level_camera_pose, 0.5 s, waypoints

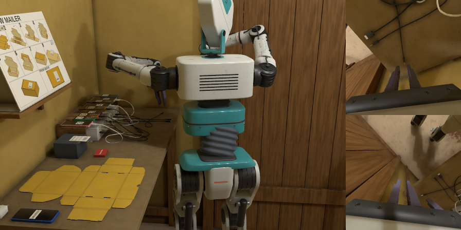R 149 550 2169, -10 98 16, -85 0 -53, 20. L -73 630 2204, 16 94 30, -90 1 44, 25. Base. Camera 703, 0 31 95, 100 2 0
R537638792490598516415500447020 L482658801516594530410501544025 B500500500

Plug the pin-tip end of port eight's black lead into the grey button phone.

L481672802516594530411500545025
